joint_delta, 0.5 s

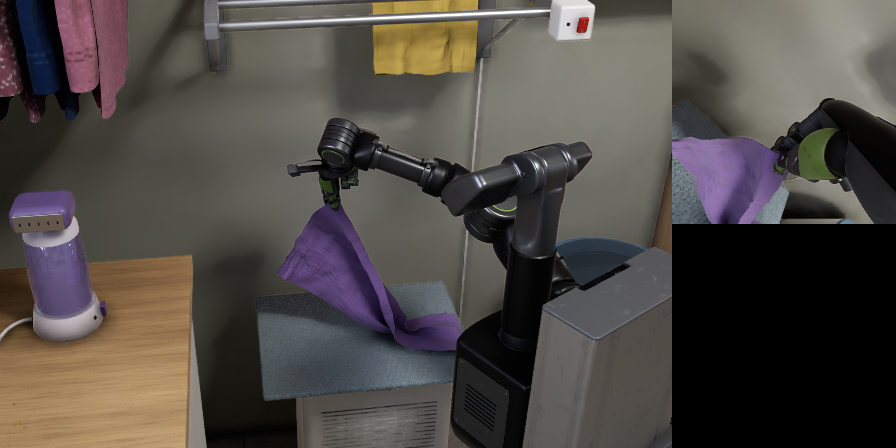R joints 119 13 85 54 -105 -98 63, 609 -65 349, -5 -8 -100, 87 -50 0, 0, tips 13 47 111, 25 55 111, 8 57 117, -12 48 55, -26 46 51. Torso joints 494. Camera -578 814 1149, 70 -52 -50, -60 -80 -1

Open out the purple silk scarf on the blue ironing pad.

R500497500496500499500500t511537477i496483492m495475486r500499500l500500500
